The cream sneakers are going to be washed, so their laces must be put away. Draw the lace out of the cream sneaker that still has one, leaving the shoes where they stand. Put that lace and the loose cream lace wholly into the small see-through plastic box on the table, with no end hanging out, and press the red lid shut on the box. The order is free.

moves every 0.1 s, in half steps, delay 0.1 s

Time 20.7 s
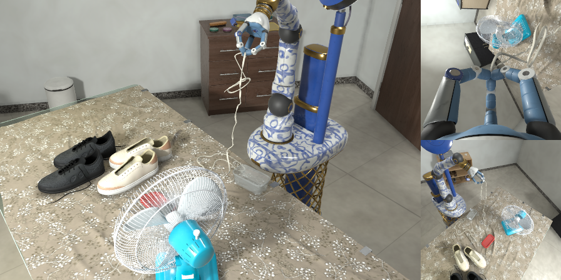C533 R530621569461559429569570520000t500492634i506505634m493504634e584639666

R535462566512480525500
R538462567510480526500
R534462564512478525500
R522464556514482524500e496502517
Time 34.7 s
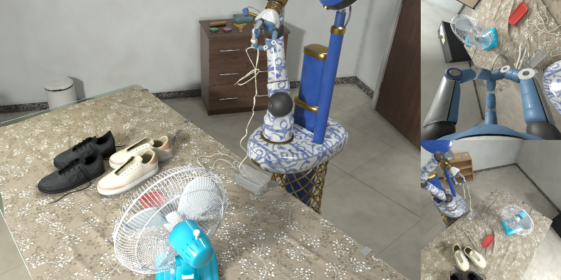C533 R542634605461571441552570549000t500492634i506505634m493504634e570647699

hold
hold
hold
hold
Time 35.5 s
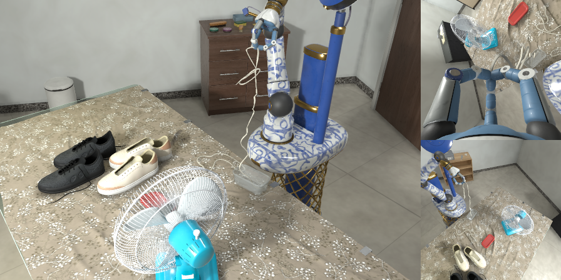C533 R542634605461571441552570549000t500492634i506505634m493504634e570647699

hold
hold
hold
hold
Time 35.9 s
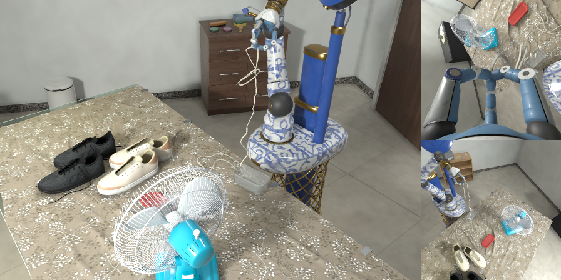C533 R542634605461571441552570549000t500492634i506505634m493504634e570647699

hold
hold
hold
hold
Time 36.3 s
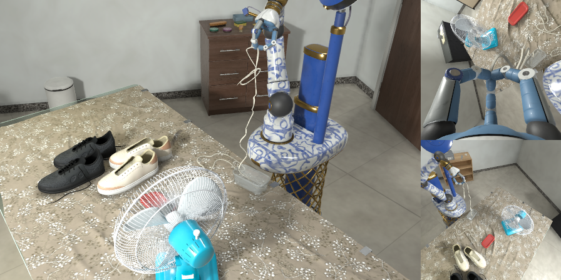C533 R542634605461571441552570549000t500492634i506505634m493504634e570647699

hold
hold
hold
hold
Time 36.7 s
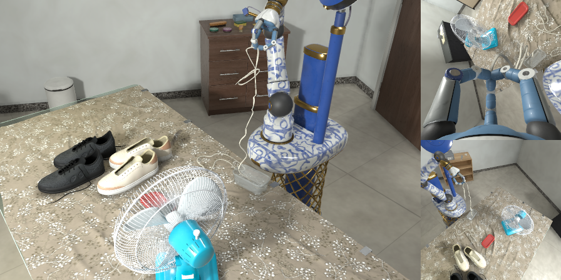C533 R542634605461571441552570549000t500492634i506505634m493504634e570647699

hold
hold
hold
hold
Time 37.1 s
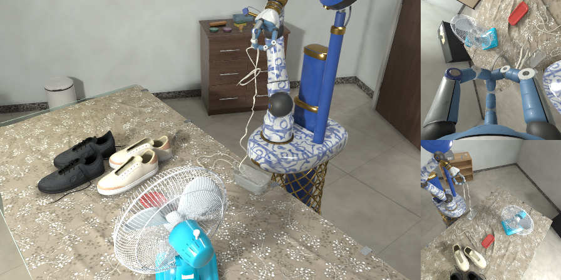C533 R542634605461571441552570549000t500492634i506505634m493504634e570647699

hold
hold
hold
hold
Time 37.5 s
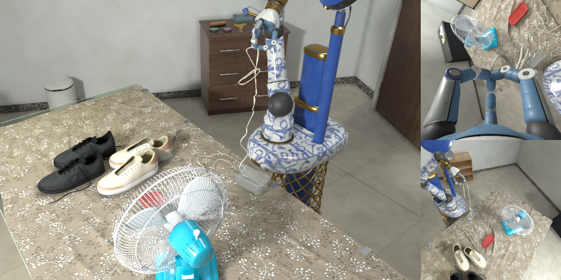C533 R542634605461571441552570549000t500492634i506505634m493504634e570647699

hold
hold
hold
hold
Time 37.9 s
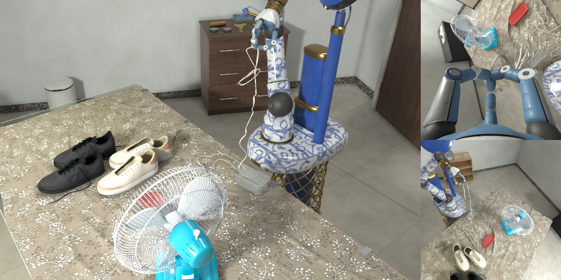C533 R542634605461571441552570549000t500492634i506505634m493504634e570647699

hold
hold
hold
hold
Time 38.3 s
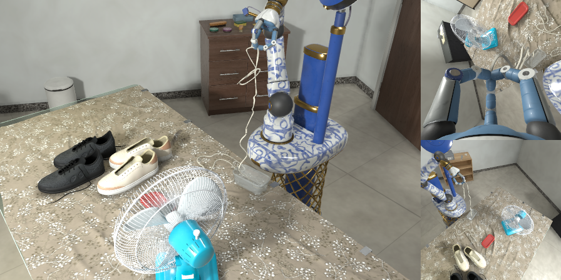C533 R542634605461571441552570549000t500492634i506505634m493504634e570647699

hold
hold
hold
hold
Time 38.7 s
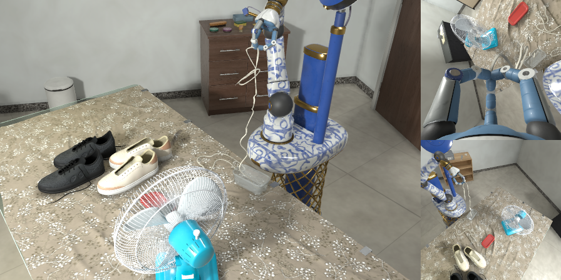C533 R542634605461571441552570549000t500492634i506505634m493504634e570647699

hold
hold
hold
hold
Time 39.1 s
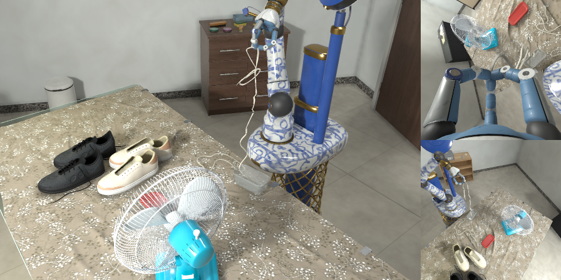C533 R542634605461571441552570549000t500492634i506505634m493504634e570647699

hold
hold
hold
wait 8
R510512492494506490500
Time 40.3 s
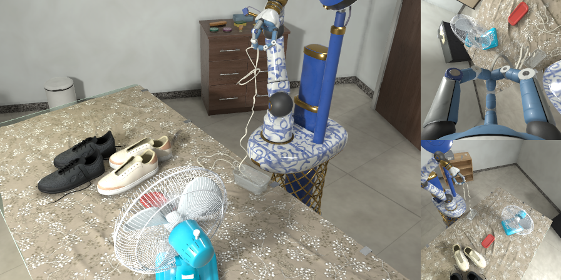C533 R542634605461571441552570549000t500492634i506505634m493504634e570647699

R519526482487514479500
R527540476484520470500
R536550471479524463500
R537554470477528458500
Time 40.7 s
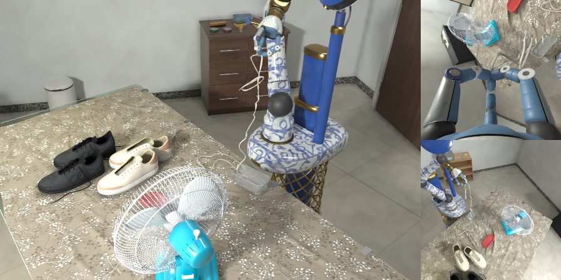C533 R548642599468571437572562533000t500492634i506505634m493504634e572649702

R541554473478528457500
R540558477482528455500
R539560484482528455500
R535562490485530457500
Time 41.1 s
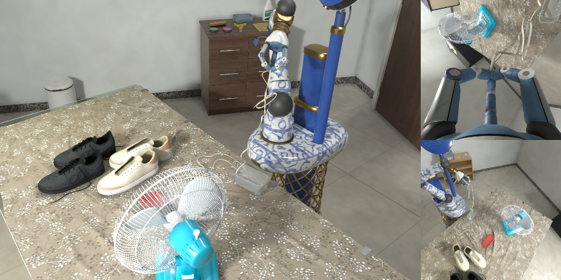C533 R557655594477571433593537507000t500492634i506505634m493504634e576651706

R532562494487532456500
R531564496489532457500
R526560500489528461500
R517542500493520473500
